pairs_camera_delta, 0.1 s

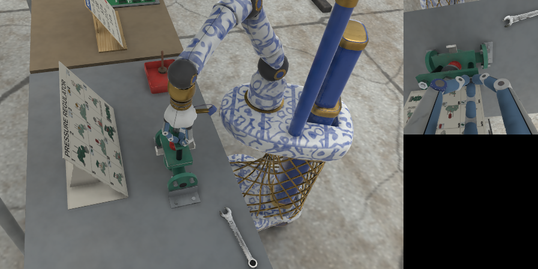R -67 13 1095, -7 65 75, -36 69 -63, 7, tips 0 -11 145, 11 5 145, -9 6 145. Base. Camera 1063, 7 -65 -76

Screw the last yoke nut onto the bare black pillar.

position x=+0 y=+0 z=+2 rotation rx=-2.1 ry=+20.1 rz=+22.9 grip=-7 thumb thumb_x=+0 thumb_y=+9 thumb_z=-6 index index_x=-15 index_y=-8 index_z=-9 middle middle_x=+14 middle_y=-9 middle_z=-9 | base forward=+0 left=+0 turn_left=+0.0
